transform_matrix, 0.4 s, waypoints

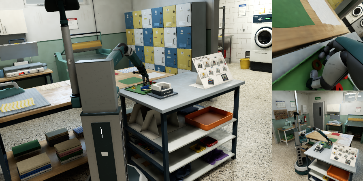R 705 -283 0, 1 0 -100, 90 -43 0, 21, tips 16 22 106, 17 72 107, 6 43 74. Base. Camera -1533 -404 624, 95 10 -29, 8 -99 -8
matrix: 0.428 0.904 0.005 0.705 0.904 -0.428 0.003 -0.283 0.005 0.004 -1.000 0.000; gripper: 0.021; thumb: 0.016 0.022 0.106; index: 0.017 0.072 0.107; middle: 0.006 0.043 0.074
base: 0.000 0.000 0.000

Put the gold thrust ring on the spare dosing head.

matrix: 0.428 0.904 0.004 0.705 0.904 -0.428 0.003 -0.283 0.004 0.003 -1.000 -0.001; gripper: 0.014; thumb: 0.018 0.027 0.106; index: 0.017 0.066 0.107; middle: 0.006 0.043 0.075
